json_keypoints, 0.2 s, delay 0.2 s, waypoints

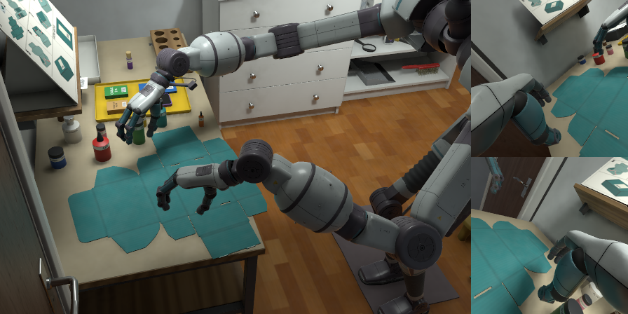R 997 -204 898, 26 18 -95, 78 54 31, 70, tips 21 13 153, 30 103 155, 6 103 154. L 916 161 936, 28 -8 -96, -92 26 -29, 70, tips 21 -13 153, 30 -103 154, 6 -103 154. Base. Camera 1041 1092 1913, -20 -73 -66, -97 25 2
{"right": {"points": [965.8, -225.3, 1011.6, 961.2, -228.2, 883.6, 1031.9, -179.9, 911.6], "thumb": [21.4, 12.6, 153.2], "index": [29.7, 103.0, 154.7], "middle": [5.6, 103.1, 154.5]}, "left": {"points": [882.8, 170.6, 1051.1, 875.0, 172.7, 923.2, 958.0, 149.6, 949.4], "thumb": [21.4, -12.6, 153.1], "index": [29.7, -103.4, 154.4], "middle": [6.0, -102.9, 154.5]}, "base": [0.0, 0.0, 0.000]}

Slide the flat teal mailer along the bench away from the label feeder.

{"right": {"points": [967.0, -225.5, 994.6, 962.8, -228.6, 866.6, 1033.0, -180.5, 894.5], "thumb": [21.4, 13.0, 153.2], "index": [29.7, 103.2, 153.9], "middle": [5.7, 102.9, 154.5]}, "left": {"points": [895.9, 168.5, 1013.5, 890.6, 170.0, 885.6, 972.7, 147.3, 913.3], "thumb": [21.6, -13.0, 153.2], "index": [29.7, -102.5, 154.9], "middle": [6.0, -103.1, 154.5]}, "base": [0.1, -0.2, 0.000]}
